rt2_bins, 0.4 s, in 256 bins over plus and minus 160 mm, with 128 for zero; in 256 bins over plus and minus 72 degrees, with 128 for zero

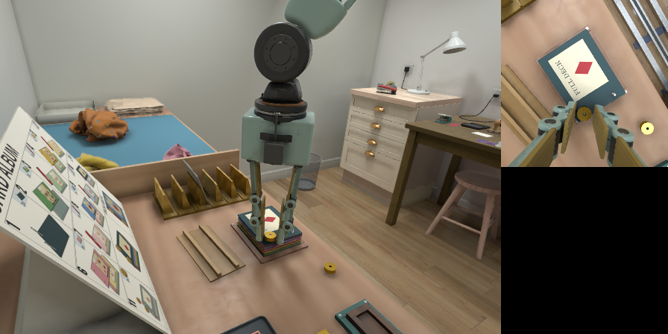R 642 -579 864, 0 0 -100, -76 65 0, 30. Base. Camera 927 -168 1218, -45 -80 -40, -88 48 3

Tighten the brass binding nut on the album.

0 128 128 129 128 129 189 211 128 128 128
